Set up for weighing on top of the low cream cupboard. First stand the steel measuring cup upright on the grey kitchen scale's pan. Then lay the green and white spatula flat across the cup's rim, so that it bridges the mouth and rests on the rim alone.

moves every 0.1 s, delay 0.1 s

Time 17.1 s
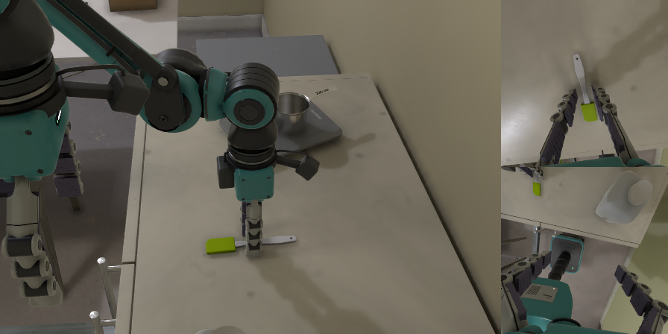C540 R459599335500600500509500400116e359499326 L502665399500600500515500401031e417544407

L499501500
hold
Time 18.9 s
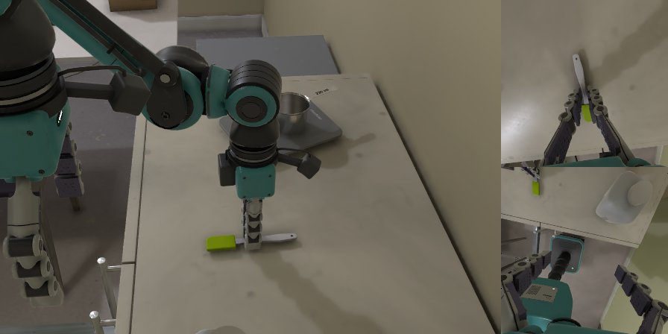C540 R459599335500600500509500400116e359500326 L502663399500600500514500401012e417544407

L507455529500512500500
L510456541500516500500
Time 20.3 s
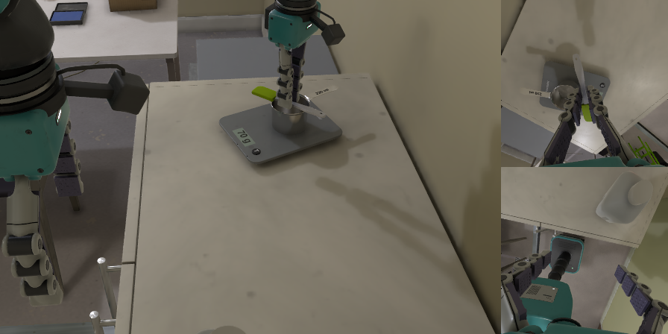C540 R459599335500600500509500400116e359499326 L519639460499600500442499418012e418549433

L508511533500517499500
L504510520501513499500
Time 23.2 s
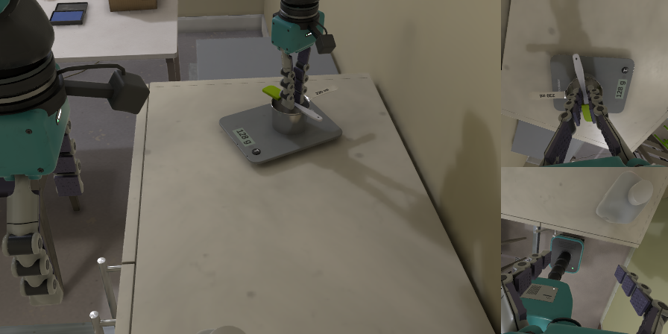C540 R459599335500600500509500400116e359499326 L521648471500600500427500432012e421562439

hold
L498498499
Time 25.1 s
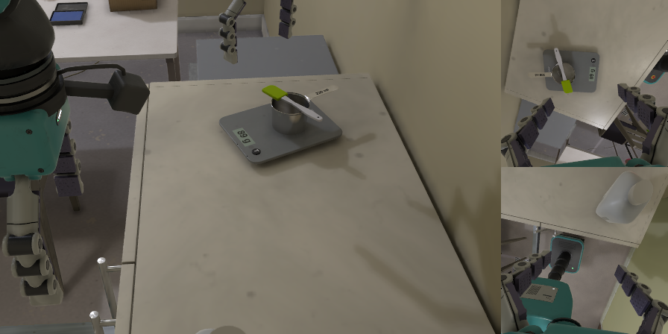C540 R459599335500600500509500400116e359500326 L505621466500600500427500431116e406531434

hold
hold
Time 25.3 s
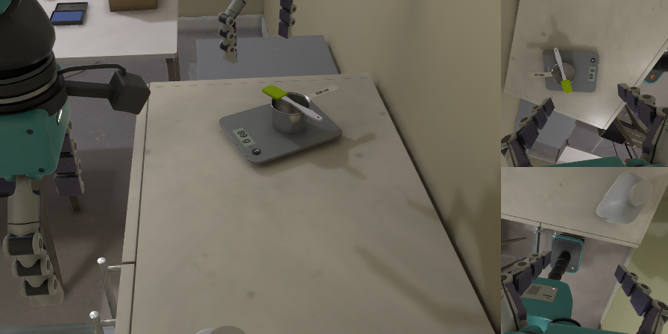C540 R459599335500600500509500400116e359499326 L505621466500600500427500431116e405531434

hold
hold
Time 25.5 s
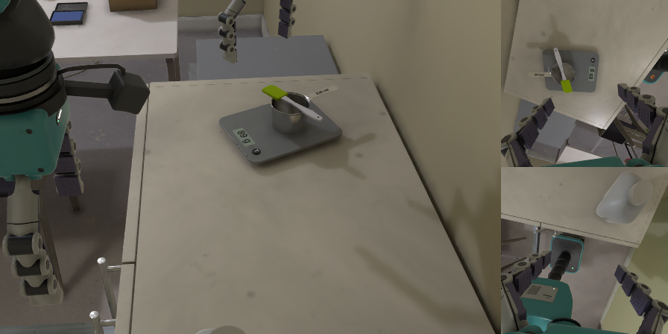C540 R459599335500600500509500400116e359499326 L505621466500600500427500431116e405531434

hold
hold
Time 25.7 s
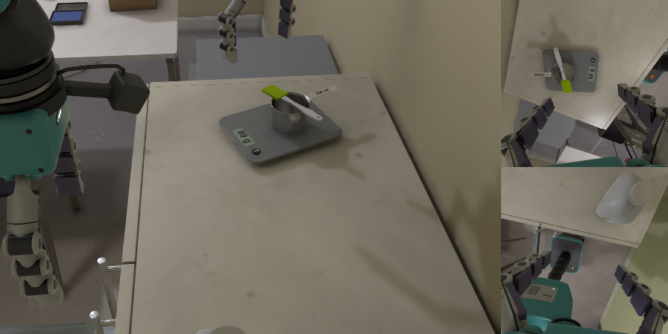C540 R459599335500600500509500400116e359499326 L505621466500600500427500431116e406531434

hold
hold
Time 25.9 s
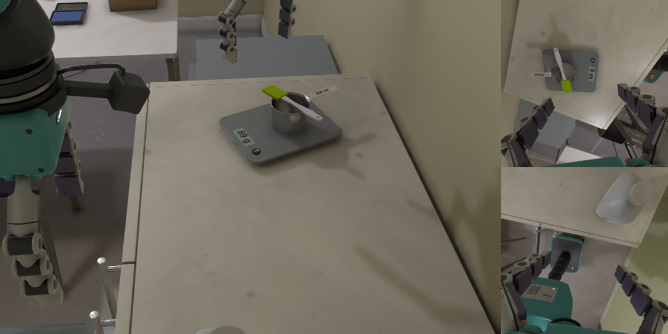C540 R459599335500600500509500400116e359499326 L505621466500600500427500431116e406531434

done
